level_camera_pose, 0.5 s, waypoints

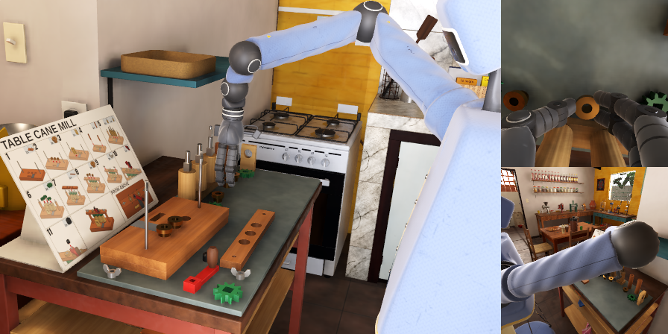R -32 509 1414, -1 100 0, -20 0 -98, 23, tips 0 -22 175, 15 22 177, -15 25 178. Base. Camera 573, 2 32 95, 100 -6 0
R492627603499600500480500402023t500500500i500500500m500500500 B500500500

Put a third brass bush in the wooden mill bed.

R496619575496600504536505407008t500522490i500483494m500478492
